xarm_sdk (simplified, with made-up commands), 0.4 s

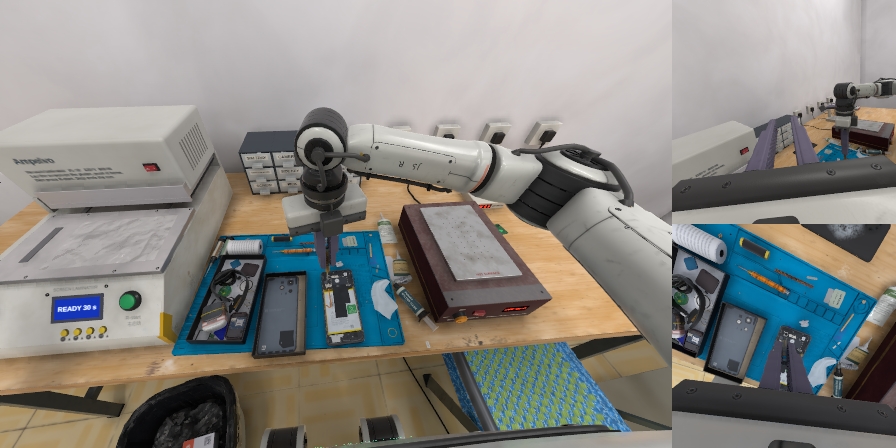R 423 -12 93, 0 1 -100, 24 -97 -1, 9. L 377 345 355, 73 -68 1, -68 -73 0, 24. Base. Head -5 46. Camera 150 -7 480, 69 -6 -72, -9 -100 0
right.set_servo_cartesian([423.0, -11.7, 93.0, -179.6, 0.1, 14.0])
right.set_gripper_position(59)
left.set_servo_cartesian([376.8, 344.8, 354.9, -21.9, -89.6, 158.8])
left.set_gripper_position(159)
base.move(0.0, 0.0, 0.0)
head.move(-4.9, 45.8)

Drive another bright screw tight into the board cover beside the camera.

right.set_servo_cartesian([422.4, -11.1, 91.0, -179.9, 0.2, -41.5])
right.set_gripper_position(0)
left.set_servo_cartesian([376.9, 344.6, 354.4, -24.0, -89.7, 160.9])
